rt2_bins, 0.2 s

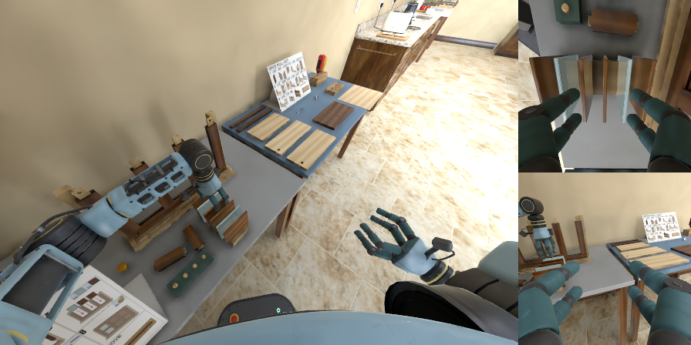R 271 -341 1020, 89 44 -9, 44 -90 -7, 60, tips 19 -38 131, 19 38 131, -19 38 131, -19 -38 131. L 477 99 926, 0 0 -100, 76 65 0, 61, tips 19 39 131, 19 -38 131, -19 -38 131, -19 38 131. Base. Camera 129 -14 1466, 63 -10 -77, -16 -99 0

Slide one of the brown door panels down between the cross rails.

0 128 128 128 128 128 128 117 128 128 128 128 128 128 128 128 128 128 128 128 128 128 127 128 128 128 139 128 124 128 128 132 128 128 132 128 128 123 128 128 128 128
